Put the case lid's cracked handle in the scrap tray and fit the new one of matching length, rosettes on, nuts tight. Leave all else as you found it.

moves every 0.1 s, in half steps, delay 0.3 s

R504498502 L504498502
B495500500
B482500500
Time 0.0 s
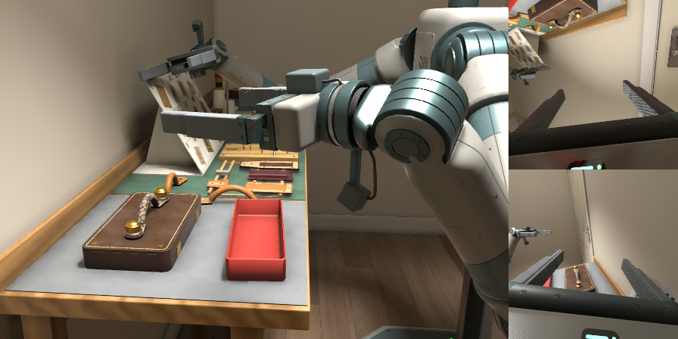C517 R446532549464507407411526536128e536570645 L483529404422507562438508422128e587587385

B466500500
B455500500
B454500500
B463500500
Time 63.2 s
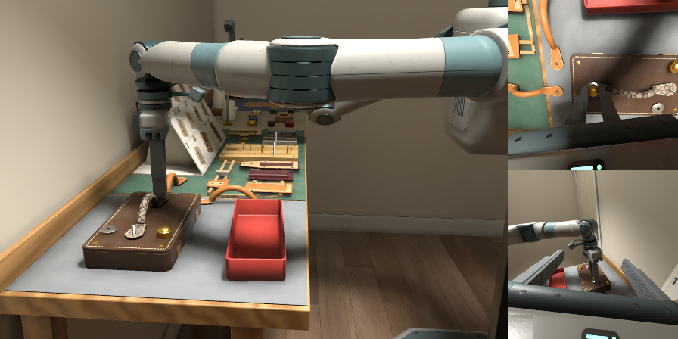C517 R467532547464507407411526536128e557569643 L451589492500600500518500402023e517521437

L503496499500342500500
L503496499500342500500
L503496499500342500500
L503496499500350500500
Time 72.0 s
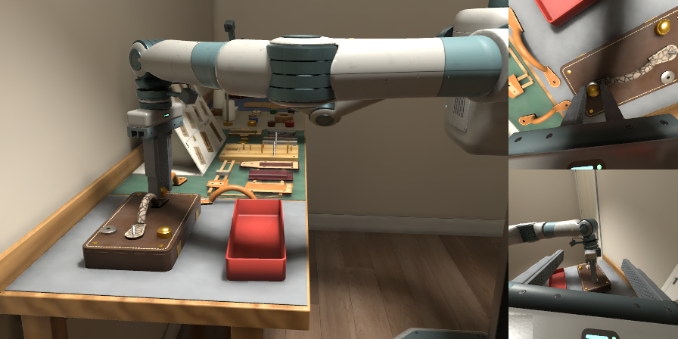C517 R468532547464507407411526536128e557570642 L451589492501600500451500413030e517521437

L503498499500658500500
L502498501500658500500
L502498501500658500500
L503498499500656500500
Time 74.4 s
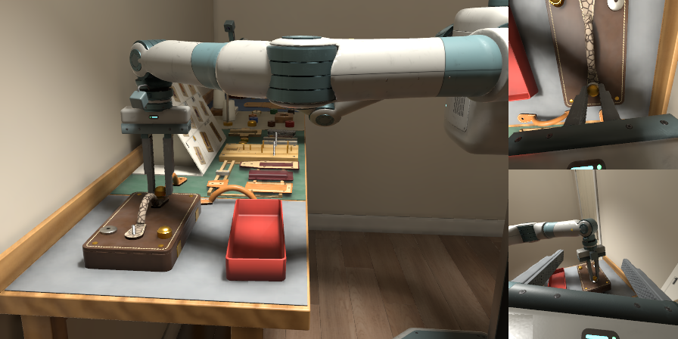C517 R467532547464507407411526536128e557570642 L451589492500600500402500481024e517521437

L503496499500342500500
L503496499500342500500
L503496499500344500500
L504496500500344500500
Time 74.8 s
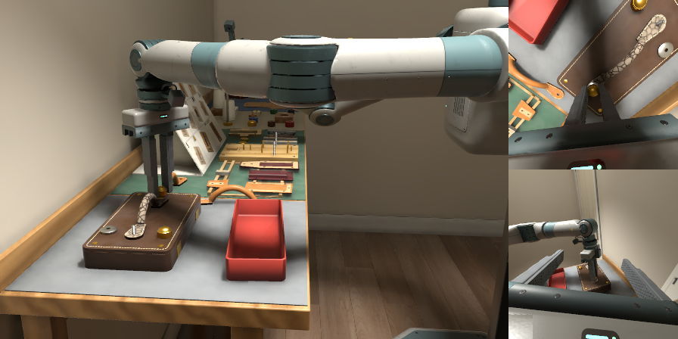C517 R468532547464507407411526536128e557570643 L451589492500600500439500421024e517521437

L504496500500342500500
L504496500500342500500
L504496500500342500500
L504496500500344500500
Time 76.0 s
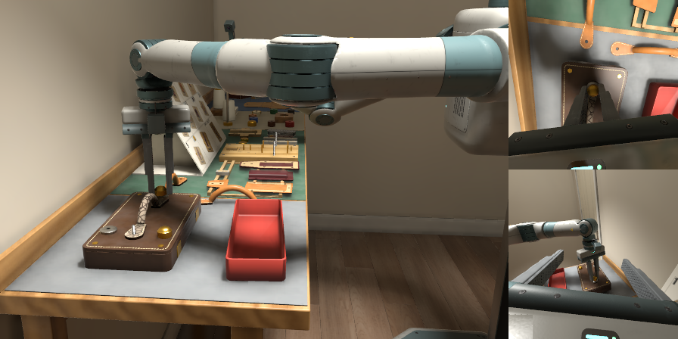C517 R468532547464507407411526536128e557570643 L451589491500600500597500526024e517520437

hold
hold
L502496501500546500510
L502496501500592500507
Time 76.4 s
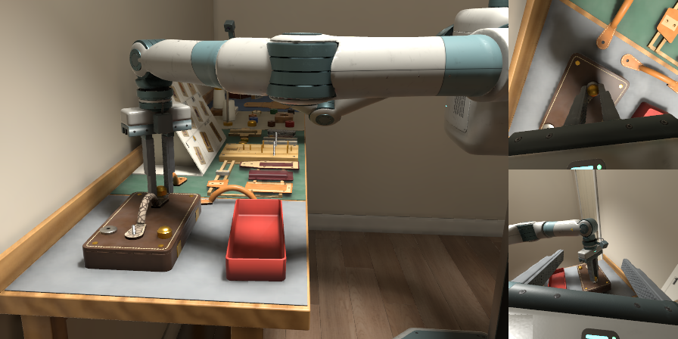C517 R468532547464507407411526536128e557569643 L451589491500600500585500552024e517520437

L503496499500632500500
L503498499500648500500
L503498499500654500500
L503498499500656500500
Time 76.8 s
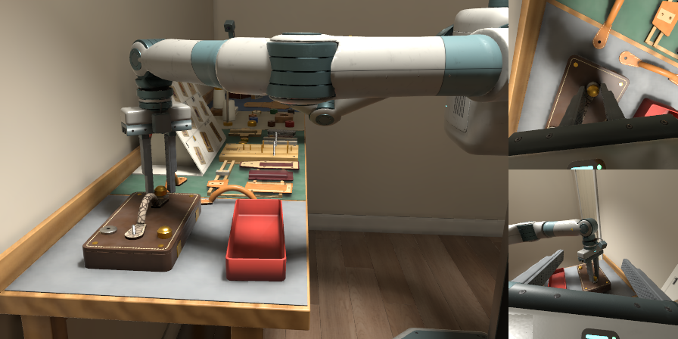C517 R468532547464507407411526536128e557569643 L451588492500600500593500537031e517520437

L503498499500658500500
L503500499500658500500
L503500499500658500500
L503498499500656500500
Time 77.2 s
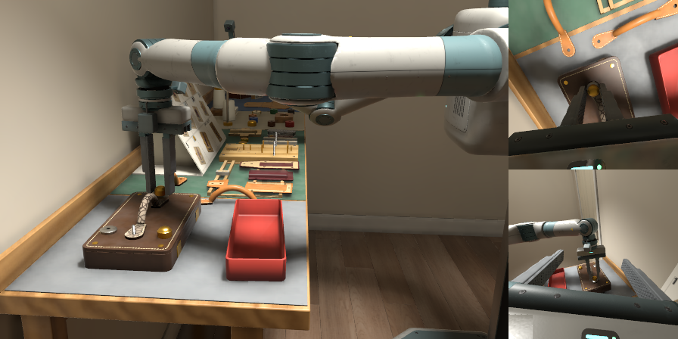C517 R468532547464507407411526536128e557569643 L451588492500600500592500460031e517520437

L503498499500656500500
L503498499500656500500
L503498499501658498500
L502498501501658498500
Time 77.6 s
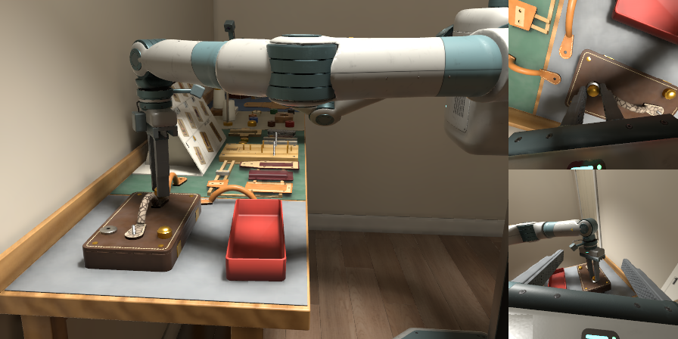C517 R468532547464507407411526536128e557569643 L451588492500600499532499405031e517520437

L502498501501658498500
L502498501502656501500
L503498499502656501500
L503498499502656501500
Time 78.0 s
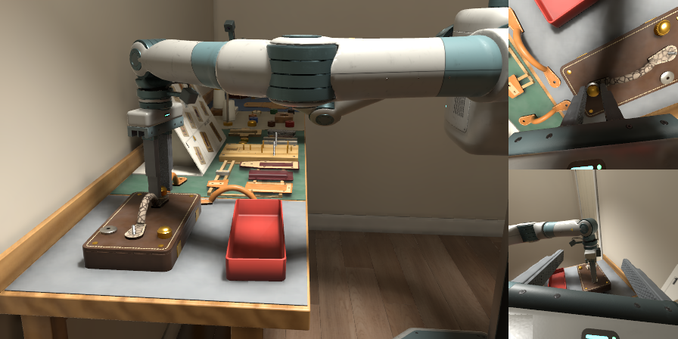C517 R468532547464507407411526536128e557569643 L451588491500600499452500413031e517521437

L503498499500658500500
L502498501500658500500
L502498501500658500500
L503498499500656500500
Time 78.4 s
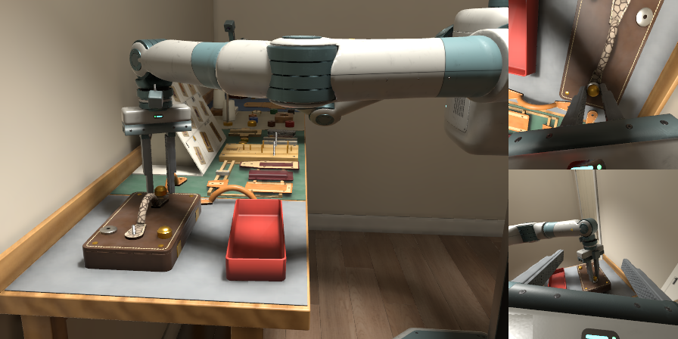C517 R468532547464507407411526536128e557569643 L451588492500600500401500487031e517521437

L503498499500656500500
L503496499500656500500
L503496499500658500500
L503498499500650500500
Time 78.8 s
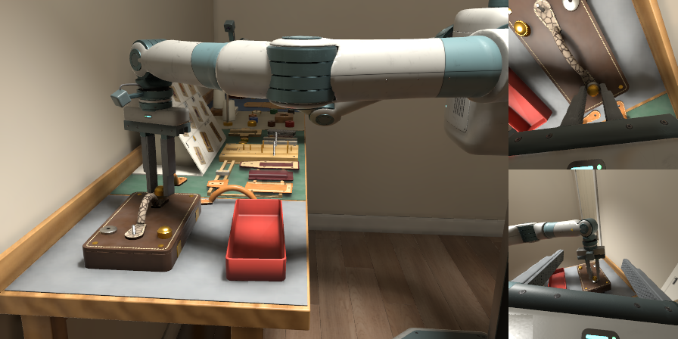C517 R468532547464507407411526536128e557569643 L451589492500600500424500565031e517521437

L503498499500612500500
L501498498500558500481
L500498500500482500500e498496508
L500498500500418500500
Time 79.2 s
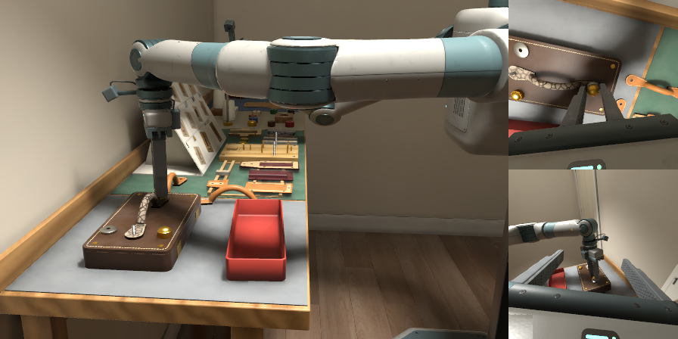C517 R468532547464507407411526536128e557569643 L451588492500600500485500599031e517521437

L500496500500376500500
L500496500500354500500
L501496498500346500500
L503496499500342500500
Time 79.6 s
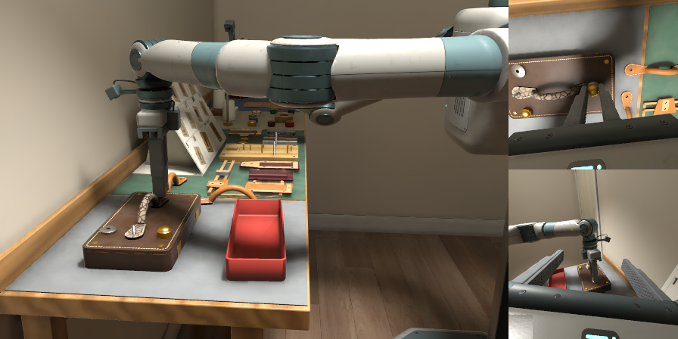C517 R468532547464507407411526536128e558569643 L451588492500600500488500599024e517521437

L503496499500342500500
L503496499500342500500
L503496499500344500500
L503496499500344500500
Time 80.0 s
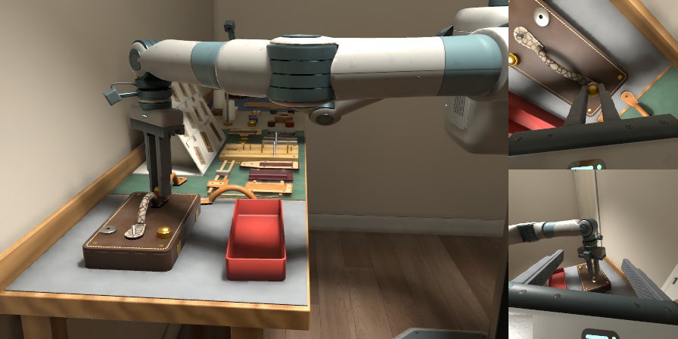C517 R467532547464507407411526536128e558569643 L451588492500600500427500568024e517521437

L503496499498342499500
L503496499498342499500
L504496497498342499500
Re496500498 L504496497500342500500e498494508
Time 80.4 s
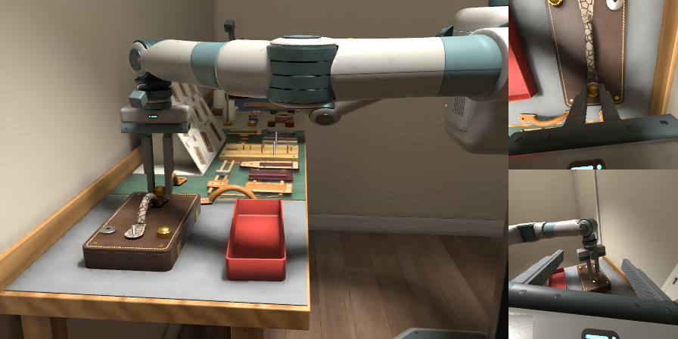C517 R467532547464507407411526536128e558569643 L451588492500600500400500492024e517521437

L505494498500344500500
L505494498500344500500
L504494500500344500500
L503494499500342500500
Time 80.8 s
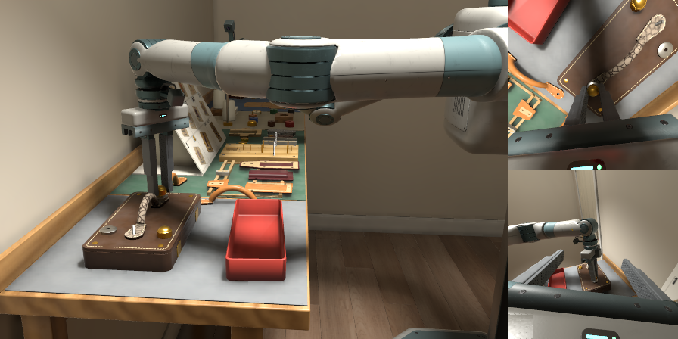C517 R467532547464507407411526536128e558569643 L450588492500600500439500421024e517521437

L503494499500342500500
L503494499500342500500
L503494499500342500500
L502494501500342500500
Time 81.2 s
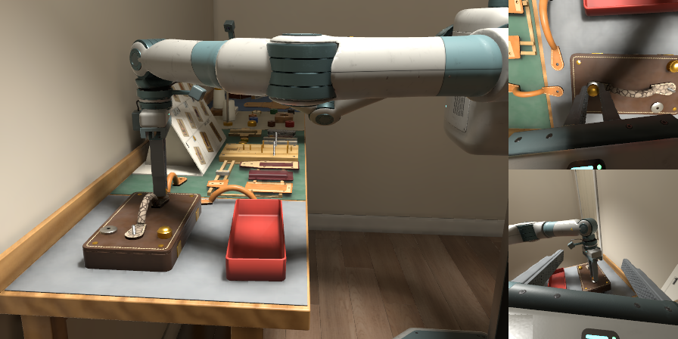C517 R467532547464507407411526536128e557569643 L451588491500600500527500404024e517520437

L502494501500344500500
L502494501500344500500
L504494500500344500500
L504494500500350500500
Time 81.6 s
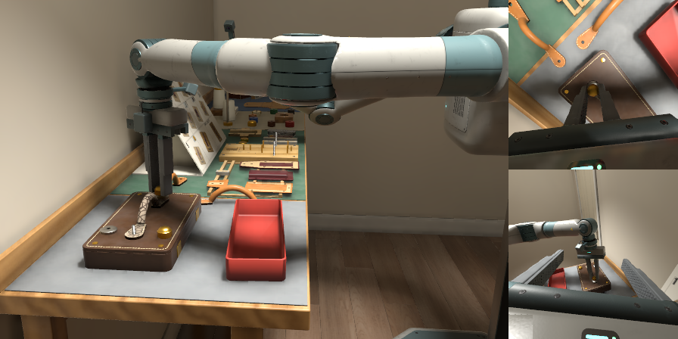C517 R467532547464507407411526536128e557569643 L451588491500600500584500447024e517520436

L503498499500388500500
hold
hold
hold
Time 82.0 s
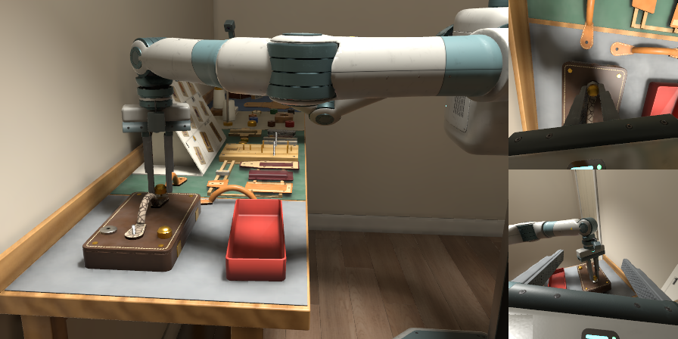C517 R468532547464507407411526536128e557569643 L451588492500600500597500525024e517520437

hold
hold
L503486499500516500500
L505476498500532500500
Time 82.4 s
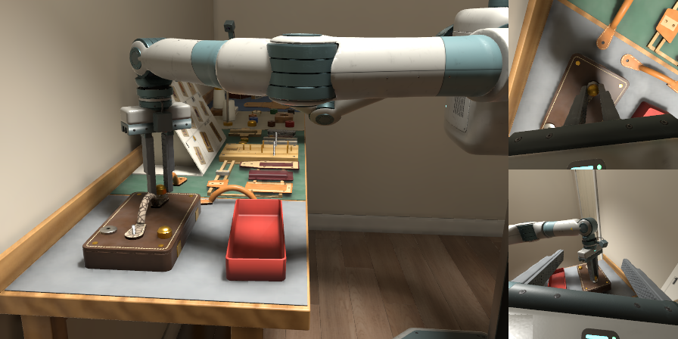C517 R467532547464507407411526536128e557569643 L451588492500600500586500552024e517520437

L520474493500546500500
L538482484500552500500
L559496475500554500500
L569508470501554498500
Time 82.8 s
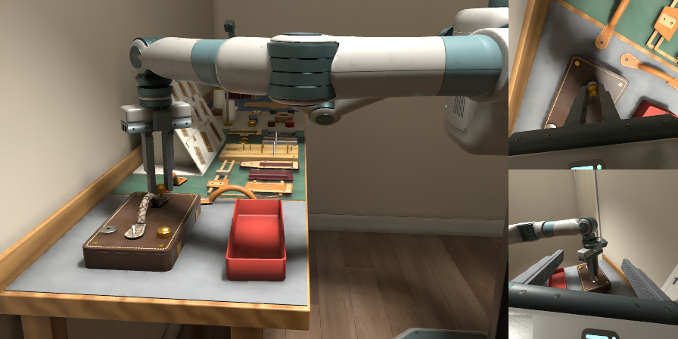C517 R467532547464507407411526536128e557569643 L451586491500600500590500544024e517519436

L562524475501554498500
L546534482501552498500e512518466
L527536492501544498500e506516485
L514530496500536500510
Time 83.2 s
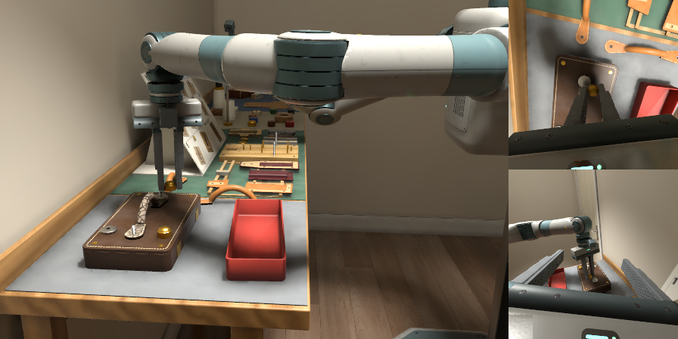C517 R468532547464507407411526536128e557569643 L457585489499600500598501520024e519519429

L507518499
L503508499500512500500
L503502499
hold
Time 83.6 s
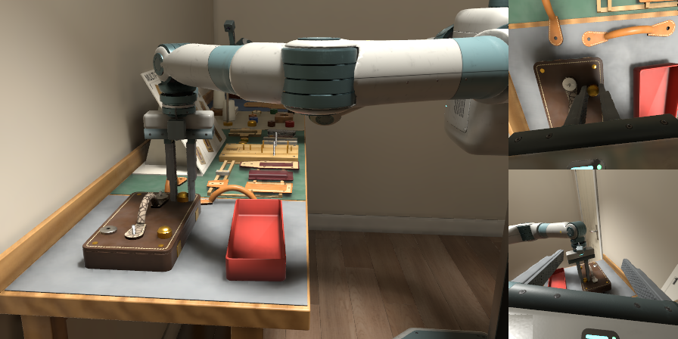C517 R467532547464507407411526536128e557569643 L463591486500600500600500493034e521522424

hold
hold
L502484501500520500500
L500470500500538500504
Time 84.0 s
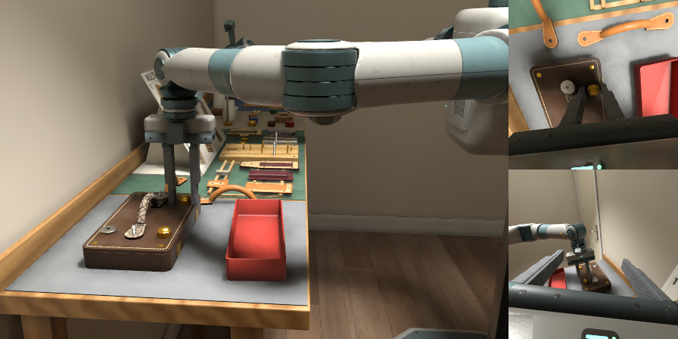C517 R468532547464507407411526536128e557569643 L463592486500600500600500490034e521522424

L488456505500554500500
L474452513500560500500
L452464521500564500500
L435478531499562502500
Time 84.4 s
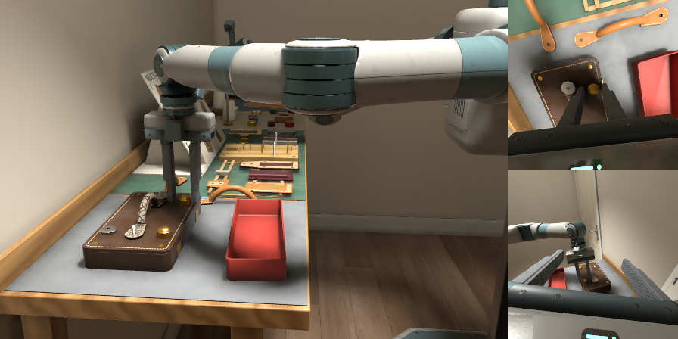C517 R468532547464507407411526536128e557569643 L463590486500600500598500479038e521521424

L437498527499554502500
L454510521499542502500
L476512510499526502500
L489508503
